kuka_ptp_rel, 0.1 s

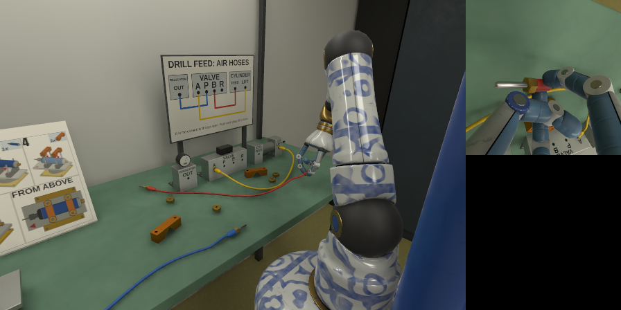R joints 39 29 -20 96 27 77 -146, 365 -285 904, 9 40 -91, 21 89 41, 18, tips 0 29 101, 12 1 142, -11 1 142. Torso joints 442. Base. Camera -73 411 1277, 72 -59 -36, -64 -77 -1

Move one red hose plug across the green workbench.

PTP_REL {A1 1.62, A2 2.56, A3 0.62, A4 -1.93, A5 0.72, A6 1.08, A7 -1.68}
GRIP(16.5)
